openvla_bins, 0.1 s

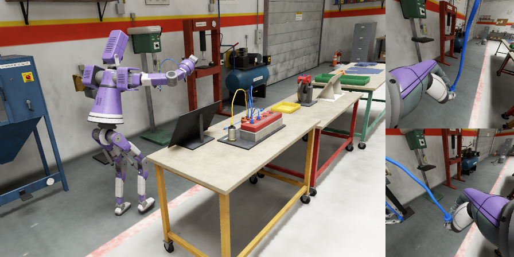R -73 -463 2414, -51 73 46, 33 -33 88, 8, tips 14 31 124, 15 62 125, 7 45 63, -10 38 58. L -309 -376 2543, 66 67 35, 5 43 -90, 3, tips 15 -34 124, 16 -57 125, 7 -45 63, -10 -38 58. Base. Camera 791, -7 -93 -35

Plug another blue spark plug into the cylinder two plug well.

128 128 128 128 128 128 0 128 128 128 128 128 128 128 128 128 128 128 128 128 128 128 128 128 128 0 128 128 128 128 128 128 128 128 128 128 128 128 153 126 119
